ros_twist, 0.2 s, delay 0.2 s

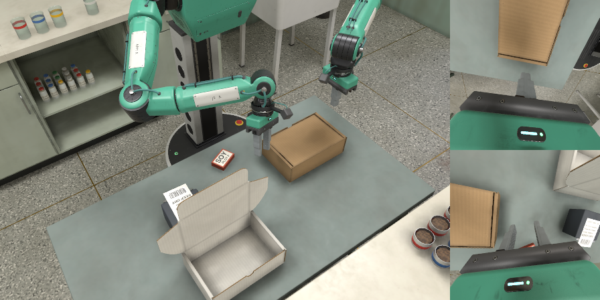R 653 -194 144, 28 -19 -94, 32 -91 28, 40. L 638 117 167, 3 -1 -100, -100 0 -2, 0. Base. Camera 1300 -702 1048, -58 34 -74, 54 84 -5

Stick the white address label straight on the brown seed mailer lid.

right_twist: {linear: {x: -0.125, y: -0.135, z: 0.018}, angular: {x: -0.37, y: -0.34, z: 0.50}}
right_gripper: {position: 0.040}
left_twist: {linear: {x: 0.000, y: 0.000, z: 0.002}, angular: {x: -0.01, y: 0.02, z: 0.00}}
left_gripper: {position: 0.000}
cmd_vel: {linear: {x: 0.000, y: 0.000}, angular: {z: 0.00}}
